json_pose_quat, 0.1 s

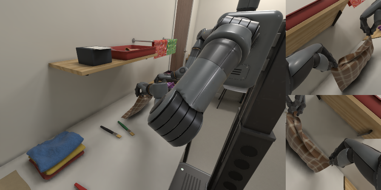R 469 -168 950, 49 6 -87, 83 28 48, 0, tips 14 39 125, 24 50 125, 6 52 126, -13 48 121. L 464 66 968, 47 -23 -85, -77 37 -53, 0, tips 11 -54 118, 23 -38 119, 6 -59 130, -13 -48 121. Base. Camera 85 688 1317, 46 -77 -43, -85 -52 2
{"right": {"position": [0.469, -0.168, 0.950], "rotation": [0.183, 0.572, 0.780, 0.175], "gripper": 0.000, "thumb": [0.014, 0.039, 0.125], "index": [0.024, 0.050, 0.125], "middle": [0.006, 0.052, 0.126], "ring": [-0.013, 0.048, 0.121]}, "left": {"position": [0.464, 0.066, 0.968], "rotation": [0.143, -0.513, 0.814, -0.233], "gripper": 0.000, "thumb": [0.011, -0.054, 0.118], "index": [0.023, -0.038, 0.119], "middle": [0.006, -0.059, 0.130], "ring": [-0.013, -0.048, 0.121]}, "base": [0.000, 0.000, 0.000]}

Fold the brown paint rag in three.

{"right": {"position": [0.450, -0.169, 0.936], "rotation": [0.154, 0.578, 0.786, 0.156], "thumb": [0.019, 0.064, 0.115], "index": [0.023, 0.036, 0.119], "middle": [0.006, 0.042, 0.121]}, "left": {"position": [0.446, 0.067, 0.954], "rotation": [0.114, -0.517, 0.821, -0.214], "thumb": [0.018, -0.061, 0.115], "index": [0.023, -0.040, 0.120], "middle": [0.006, -0.040, 0.120]}}
